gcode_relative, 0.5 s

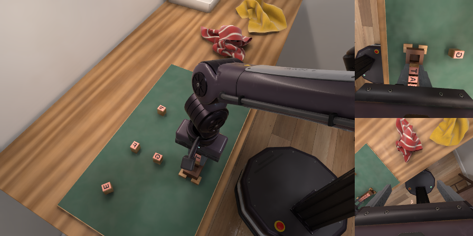R 438 70 342, 0 0 -100, 0 -100 0, 110. L 199 510 50, 0 0 -100, 87 50 0, 21. Base. Camera 5 696 604, 49 -31 -82, -53 -85 0

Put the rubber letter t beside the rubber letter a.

T2 G91 G1 X0.3 Y0.0 Z-0.4 A-0.1 B0.1 C0.0 S43.8
